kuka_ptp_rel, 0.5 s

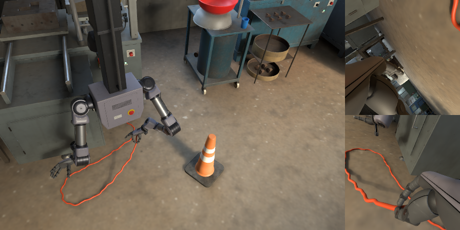R joints -49 13 102 -119 47 108, 76 -135 242, -23 16 -96, 67 75 -4, 46, tips 19 44 123, 22 60 123, 5 149 106, -20 141 101, -44 121 87. L joints -30 16 92 126 100 -151, 33 486 257, -82 55 -15, -57 -80 19, 96, tips 15 12 123, 26 -105 124, 5 -106 125, -16 -106 122, -40 -102 103. Torso joints 23. Base. Camera -1210 347 2003, 58 -37 -72, -50 -87 4

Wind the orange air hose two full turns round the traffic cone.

R: GRIP(19.1)
R: SET_thumb({thumb_x 0.4, thumb_y 1.0, thumb_z -0.6})
R: SET_index({index_x 0.0, index_y -0.1, index_z 0.5})
R: SET_middle({middle_x 0.0, middle_y -16.6, middle_z 12.4})
R: SET_ring({ring_x 1.1, ring_y -15.6, ring_z 11.8})
R: SET_little({little_x 0.9, little_y -6.4, little_z 6.9})
